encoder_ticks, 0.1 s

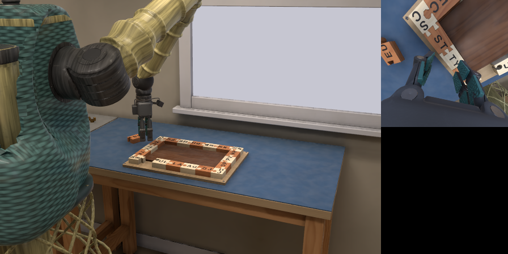R joints 120 16 32 111 -70 -38 -50, 655 -70 84, -1 0 -100, -87 -50 1, 55. Torso joints 718. Base. Camera -841 -752 678, 90 29 -33, 30 -95 -1
3410,2226,2412,3316,1252,1620,1479,55,718,0,0,2048

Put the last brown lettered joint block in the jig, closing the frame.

3363,2210,2471,3230,1269,1562,1319,55,718,0,0,2048
